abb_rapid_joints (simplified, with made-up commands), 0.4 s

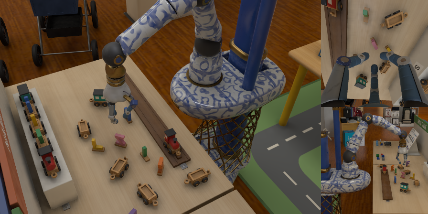R joints -43 26 -36 100 20 57 14, 514 123 973, 6 3 -100, 96 -26 5, 30, tips 0 -23 147, 20 12 147, -20 11 147. Torso joints 504. Base. Camera 765 905 1796, -34 -63 -70, -88 47 0
MoveAbsJ [-42.9,25.8,-36.5,99.8,19.5,56.8,14.5], v10, fine, tool0;
g_MoveTo 29.9;
Set_thumb [0.0,-22.9,146.7];
Set_index [20.4,11.6,146.6];
Set_middle [-19.7,11.1,146.7];
Set_torso [504.1];
Set_base [0.0,0.0,0.0];

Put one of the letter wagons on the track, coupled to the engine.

MoveAbsJ [-45.9,28.3,-36.3,98.0,20.4,56.5,21.7], v80, fine, tool0;
g_MoveTo 47.4;
Set_thumb [0.0,-33.7,146.7];
Set_index [29.5,17.1,146.6];
Set_middle [-29.4,16.8,146.8];
Set_base [0.0,-0.1,0.0];
